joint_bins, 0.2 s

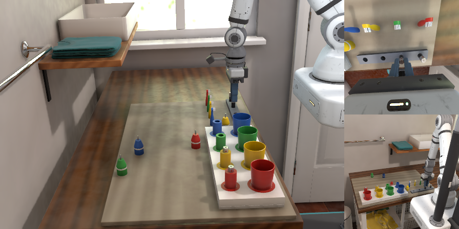R joints 14 29 140 1 10 -15, 383 -80 63, 1 0 -100, 0 -100 0, 13. Torso joints 564. Base. Camera 606 1225 570, 0 -92 -40, -100 1 -4

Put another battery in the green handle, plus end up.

128 120 129 127 135 129 0 128 128 128 128
